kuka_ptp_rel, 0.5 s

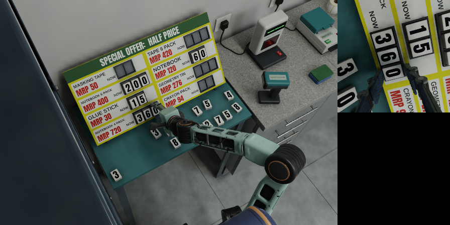R joints 62 24 88 123 -87 26 -13, 589 125 80, 75 15 -65, 64 12 76, 50. Torso joints 178. Base. Camera -84 331 1334, 45 -17 -87, -33 -94 2

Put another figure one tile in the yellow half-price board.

PTP_REL {A1 8.56, A2 2.77, A3 11.09, A4 -1.03, A5 14.40, A6 6.64, A7 -14.39}
